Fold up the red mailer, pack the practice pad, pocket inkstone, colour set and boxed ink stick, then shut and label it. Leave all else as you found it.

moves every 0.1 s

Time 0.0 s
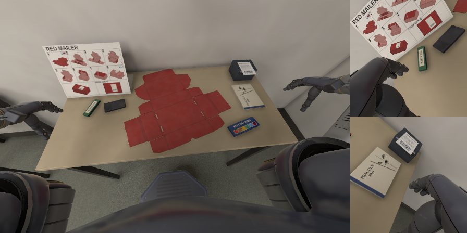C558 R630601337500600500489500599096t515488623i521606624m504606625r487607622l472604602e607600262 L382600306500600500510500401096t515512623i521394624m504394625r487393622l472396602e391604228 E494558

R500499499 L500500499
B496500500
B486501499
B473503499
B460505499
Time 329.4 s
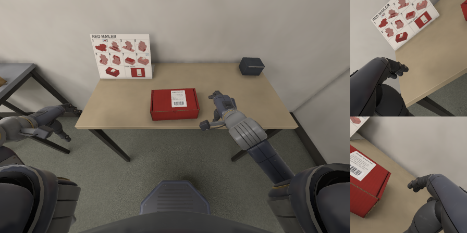C555 R544604334499591542498458591096t515488623i524605624m506606626r490540566l479539560e598612250 L399600312500598517500517402096t515512623i521394624m504393625r488393622l472395602e407617236 E500555

R548489493494500500500e524481475
R549493487494500500500e520482466
R548496482493501500500e514483460
R548499479493501500500e508484457
R548500478493501500500e504485457
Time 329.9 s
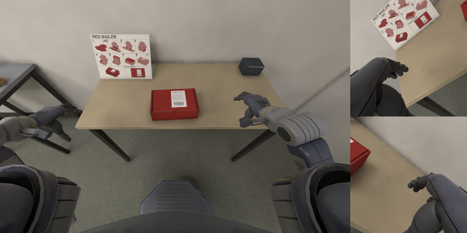C555 R570601327500595531498469595096t515488623i524605624m506606626r490540566l479539560e607603231 L399600312500598517500517402096t515512623i521394624m504393625r488393622l472395602e407618236 E500555

R549500477493501500500e494496466
R549499477493500500500e478519487
R548500477493500500500e474528503
R543500478494500500500e484518507
R527500486496500500500e495507504
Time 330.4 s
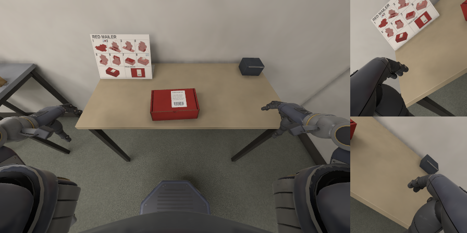C555 R596600315500598519499481598096t515488623i524605624m506606626r490540566l479539560e598609224 L399600312500598517500517402096t515512623i521394624m504393625r488393622l472395602e407618236 E500555

hold
R500500499
hold
hold
hold
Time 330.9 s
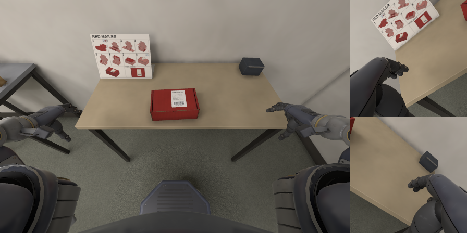C555 R598600313500598518499482598096t515488623i524605624m506606626r490540566l479539560e598609225 L399600312500598517500517402096t515512623i521394624m504393625r488393622l472395602e407617236 E500555

hold
R500500500
hold
hold
hold
hold
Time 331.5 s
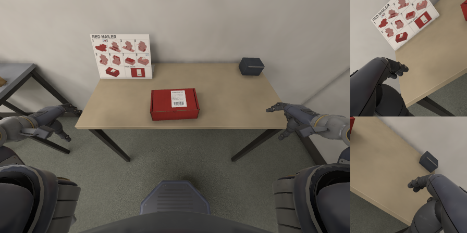C555 R598601314500598518499482598096t515488623i524605624m506606626r490540566l479539560e598609225 L399600312500598517500517402096t515512623i521394624m504393625r488393622l472395602e407617236 E500555

hold
hold
hold
hold
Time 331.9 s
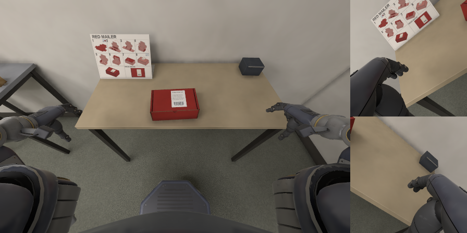C555 R598601314500598518499482598096t515488623i524605624m506606626r490540566l479539560e598609225 L399600312500598517500517402096t515512623i521394624m504393625r488393622l472395602e407617236 E500555

hold
hold
hold
hold
hold
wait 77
done
